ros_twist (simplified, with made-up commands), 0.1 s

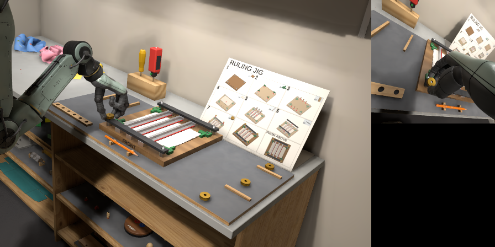R 460 24 839, -1 1 -100, 95 -30 -1, 25, tips 14 34 149, 31 77 150, 9 81 151, -13 50 70. Base. Camera -349 -937 1406, 72 55 -42, 65 -75 12

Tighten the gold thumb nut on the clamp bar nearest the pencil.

twist: {linear: {x: 0.000, y: -0.003, z: 0.066}, angular: {x: 0.00, y: 0.00, z: 0.00}}
gripper: {position: 0.035}
thumb: {thumb_x: 0.019, thumb_y: -0.053, thumb_z: 0.001}
index: {index_x: 0.000, index_y: 0.054, index_z: 0.000}
middle: {middle_x: -0.002, middle_y: 0.036, middle_z: -0.001}
ring: {ring_x: 0.000, ring_y: -0.010, ring_z: 0.029}
cmd_vel: {linear: {x: 0.000, y: 0.000}, angular: {z: 0.00}}
